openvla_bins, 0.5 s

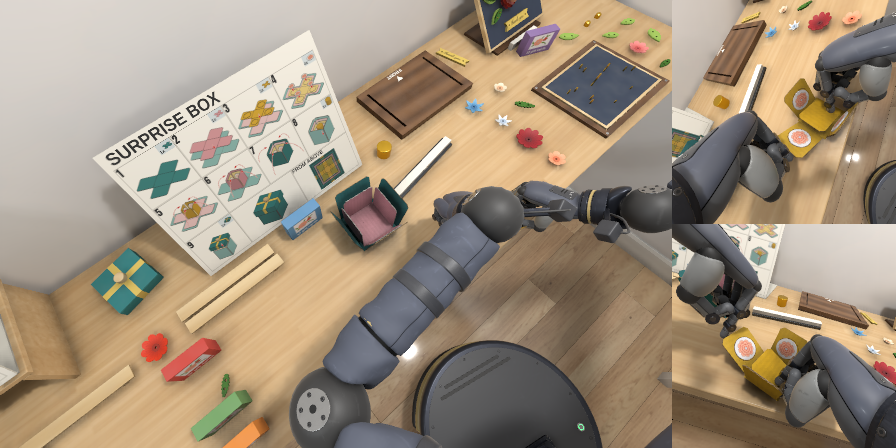R 347 -6 674, -38 49 79, -56 -80 22, 0, tips 21 44 80, 17 47 124, 6 44 74, -10 40 66, -22 38 60. L 243 20 632, 14 60 79, -2 80 -60, 0, tips 21 -44 81, 17 -47 124, 6 -43 75, -10 -40 66, -23 -39 60. Base. Camera 653, -6 -41 -91

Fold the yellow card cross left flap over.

128 128 128 128 128 128 0 128 128 128 128 128 128 128 128 128 128 128 128 128 128 128 156 116 131 135 131 128 0 128 128 128 128 127 129 128 128 128 128 128 128 128 128 128 128 128 128
